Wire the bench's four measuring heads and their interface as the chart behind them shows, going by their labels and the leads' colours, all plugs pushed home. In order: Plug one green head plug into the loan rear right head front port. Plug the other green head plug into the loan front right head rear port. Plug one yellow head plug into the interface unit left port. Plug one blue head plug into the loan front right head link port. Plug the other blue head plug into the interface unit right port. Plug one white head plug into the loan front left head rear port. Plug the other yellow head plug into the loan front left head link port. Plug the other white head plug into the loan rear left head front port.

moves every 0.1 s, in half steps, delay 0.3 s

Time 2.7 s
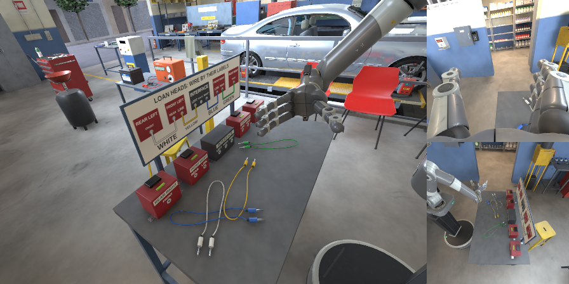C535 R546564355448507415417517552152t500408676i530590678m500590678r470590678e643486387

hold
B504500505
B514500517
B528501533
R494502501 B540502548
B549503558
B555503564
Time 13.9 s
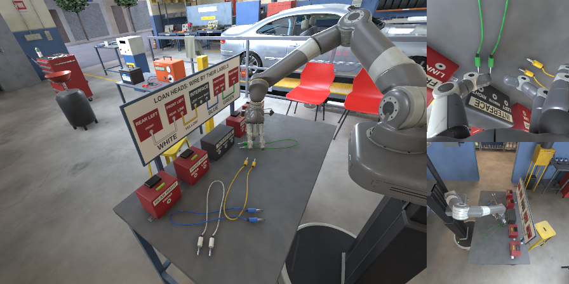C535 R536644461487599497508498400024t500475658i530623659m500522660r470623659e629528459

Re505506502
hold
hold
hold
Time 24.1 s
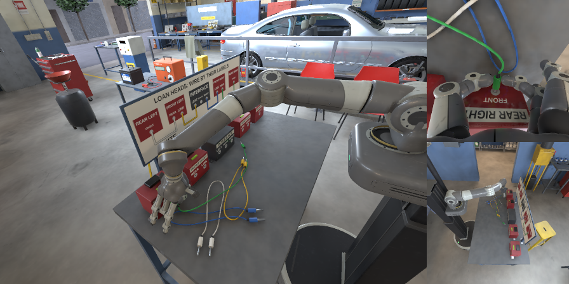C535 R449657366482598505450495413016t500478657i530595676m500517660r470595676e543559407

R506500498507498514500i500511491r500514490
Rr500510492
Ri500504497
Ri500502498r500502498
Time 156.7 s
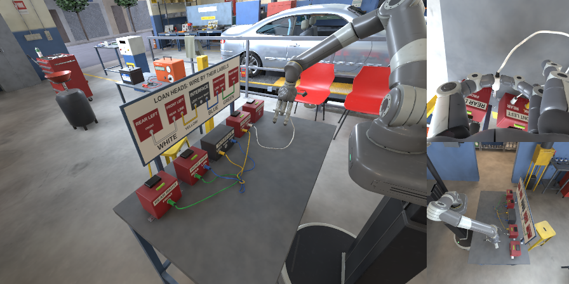C535 R591639514492599512464508407009t500482657i530598676m500513660r470594676e658517449

R467548552492512496500
R474550535497508499500
R484544521
R493534511504502499500
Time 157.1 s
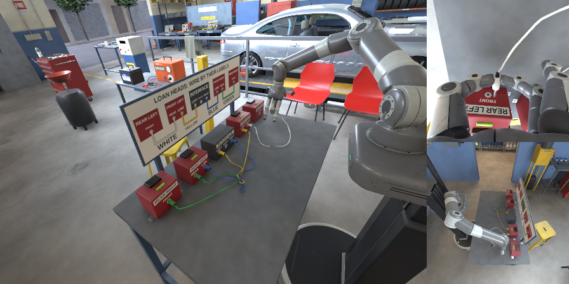C535 R584647530495600498451496413009t500482657i530598676m500513660r470594676e644537461

R498518505
hold
Rt500511493i500499500m500485492
hold
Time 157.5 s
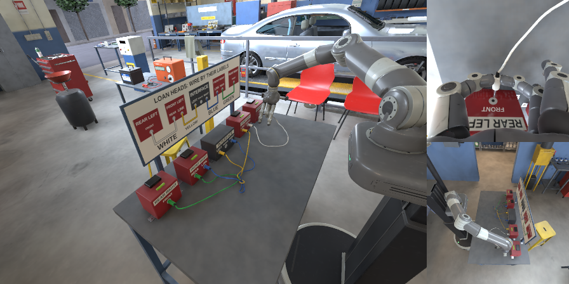C535 R580657535495600496448494415009t500482657i530598676m500513660r470594676e636548465

R498498501
R493496505t500510494i500498501
R488494508
R486496509
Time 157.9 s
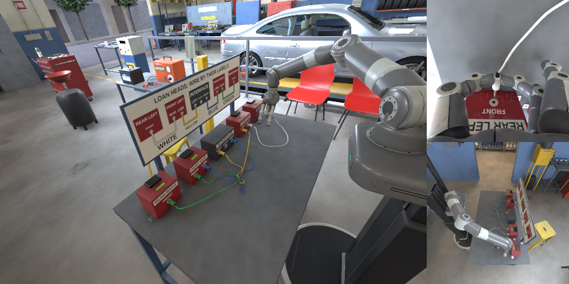C535 R580658536496600497448495415009t500482657i530597676m500513660r470594676e636548465

R486498509
R487500511
R486500509501500502500
R486500509
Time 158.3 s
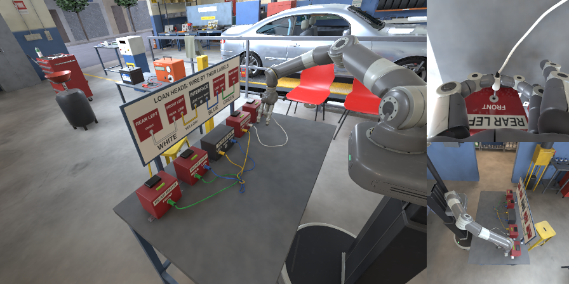C535 R578657537495600497448495415008t500482657i530595677m500514660r470594676e633549465

R488500508
R491500505500500500500
hold
hold
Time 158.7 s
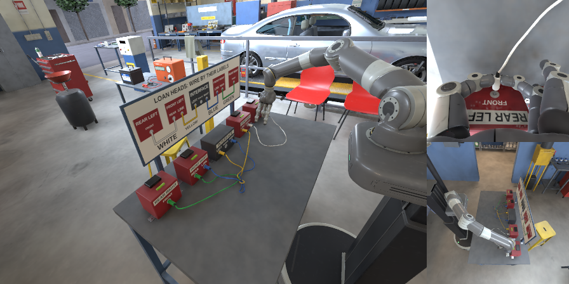C535 R575657539495600497448495415009t500482657i530595677m500514660r470594676e630551465

R498498501
Rt500507496m500490495
R500498500501500502500t500502499m500497499
R500498500501500504500t500499500m500501500
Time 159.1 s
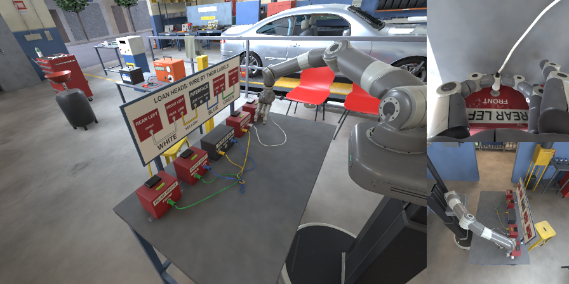C535 R574657540495600497448495415009t500482657i530595677m500514660r470594676e629552465

Rt500497500m500502500
R501500497504500505500t500496499m500503499
R505504496509498514500t500495500i500504498m500505499r500504498
R511504494512496521500i500517491m500505500r500514493
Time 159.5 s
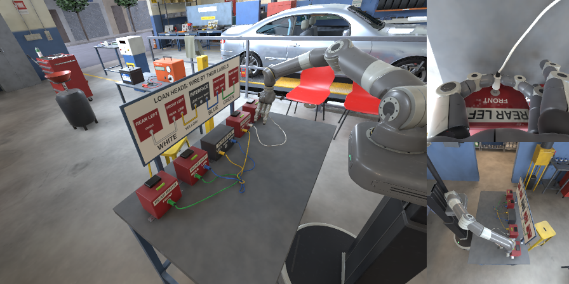C535 R574657540493600498448494415012t500481657i530595677m500515660r470594676e630552465

R511502494513496525500t500499501i500519489r500522487e588498492
R509502495513496525500t500500501i500516490r500520488
R509504495513496525500i500512491
R507502495512496523500i500511491r500508494
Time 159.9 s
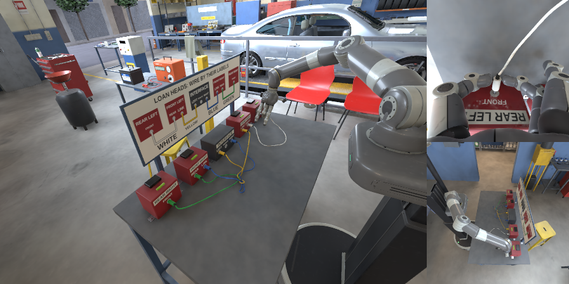C535 R575658539482598504450495414021t500476657i530605672m500520660r470602672e639549465

R505500496i500509493r500507495
Rr500506495
R497500499501500502500
Ri500501499
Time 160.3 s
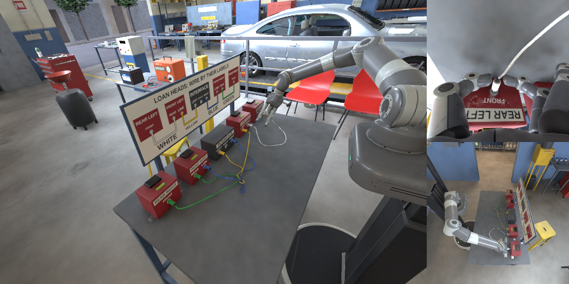C535 R576658539466593512453495412021t500476658i530620661m500521660r470620661e656550462

hold
hold
R495502504
R494502506
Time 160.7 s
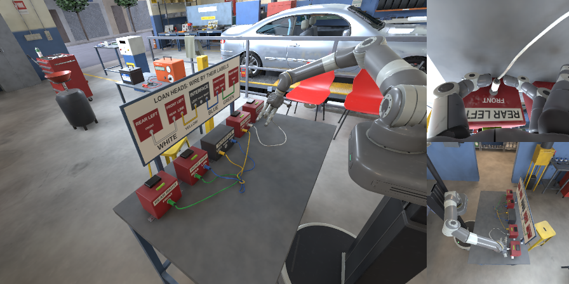C535 R576658538465593513453494412021t500476658i530624657m500521660r470624657e658551462

R495502504
hold
hold
Rt500504500m500496500
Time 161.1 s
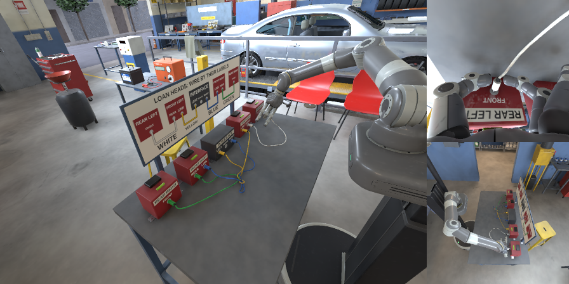C535 R575658539465593513453494412021t500476658i530625657m500521660r470624657e657551462

R500498500t500505500m500495500
hold
R500498500t500504500m500495500
Rt500500501m500495500
R498500501t500499499i500499501m500498499
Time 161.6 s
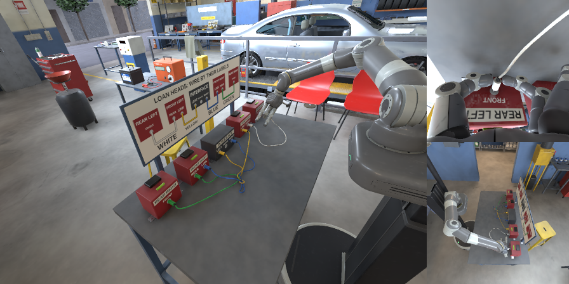C535 R575658539465593513453494412016t500479658i530625657m500518660r470624657e657551462

R495500504t500501498i500496504m500496497r500496504
R491500505t500504497i500493506m500494496r500493506
R489500506i500493506m500493496r500493506
R488500508t500504498i500492506r500492506
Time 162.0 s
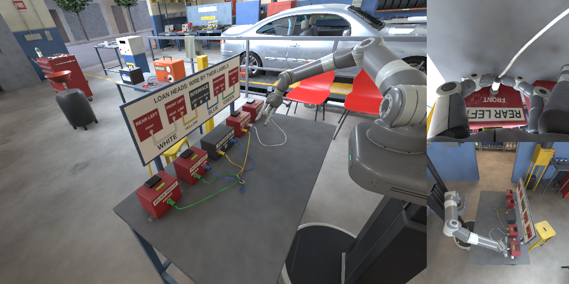C535 R575658540465593513453494412012t500480658i530624657m500515660r470624657e657551462

R484498510t500505498i500492506m500492497r500492506
R482498510i500492506r500492506
R484502510i500492505r500492505
R488502508t500504499i500492505r500492505
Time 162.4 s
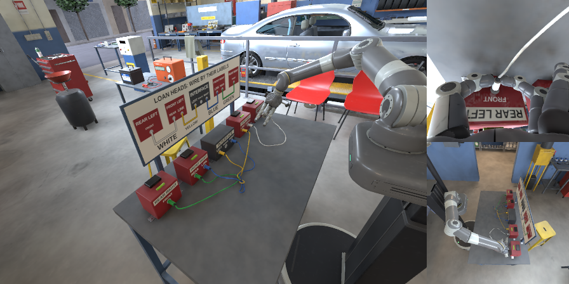C535 R574658540465593513453494412011t500481657i530617664m500515659r470617663e655552463

Rr500492505
Ri500493504r500492505
R501502497
R508502493
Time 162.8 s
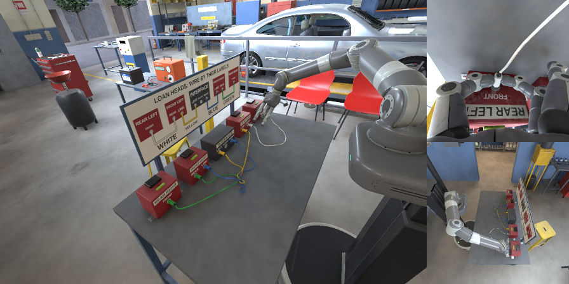C535 R572658542465593513453494412010t500482656i530606671m500515659r470606671e653553463

R508504493i500497501r500499500
hold
Ri500497501
Ri500496501r500498501
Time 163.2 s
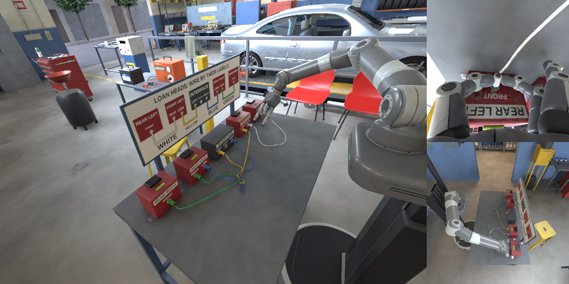C535 R572658542465593513453495412010t500481657i530600674m500515660r470599675e654552463

Rt500503498i500497501m500494497
R501500497t500501499i500501500m500498499r500499500
R499498498501500502500t500499500i500503499m500501500r500501499
R500500500501500504500t500498500m500502500
R501500497501500504500t500497500m500503500
R505500496t500496500m500504500
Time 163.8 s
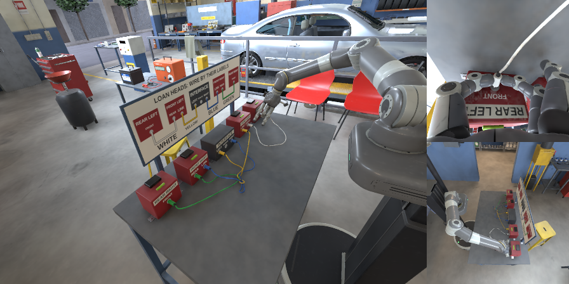C535 R572658541465593513453495412010t500481657i530595676m500515660r470598675e653552463

R509502495
R510502492499500498500i500510494m500503500r500510495
R510502492i500517490r500515491
R510502492499500498500i500519488r500516490
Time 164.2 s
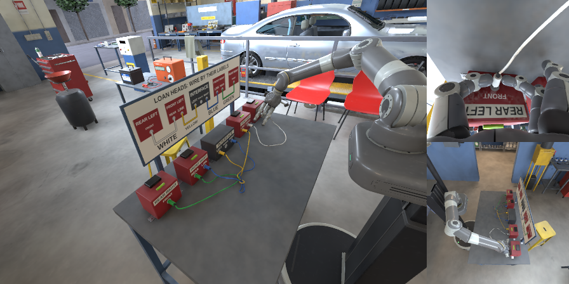C535 R573657541463592514453494412017t500478657i530598675m500518660r470599674e655552463

R511500494499500498500i500516489r500515489
R507500495i500511492r500512491
Ri500507494
R500500500r500504496
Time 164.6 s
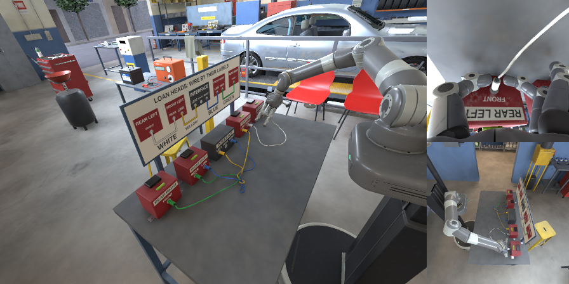C535 R575658540464592513453495412021t500476657i530610668m500521660r470609669e657551462

Ri500502498
Rt500504500m500496500r500501499
Rt500505500m500495500
Rm500495500
